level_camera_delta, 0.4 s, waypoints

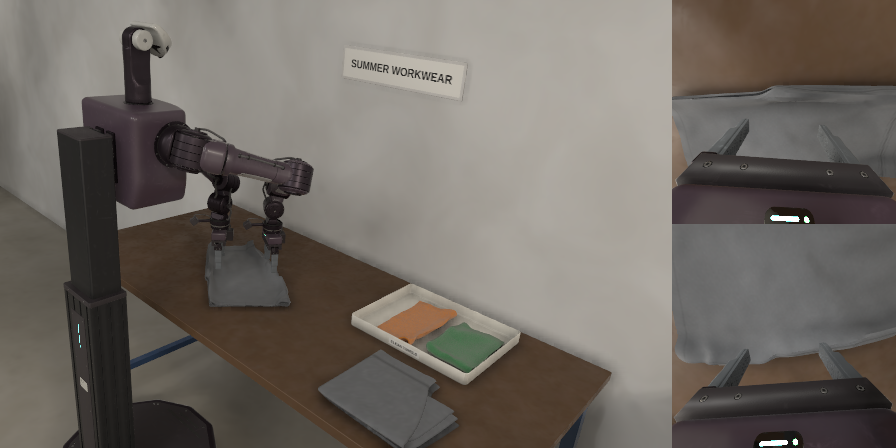R -163 882 1842, -1 100 2, -31 -2 95, 99. L -340 882 1840, 1 100 0, -8 0 100, 99. Base. Camera 1757, 3 36 93, 100 -8 0

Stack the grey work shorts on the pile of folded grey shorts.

R489512512498512499500 L489512478500487500500 B500500500
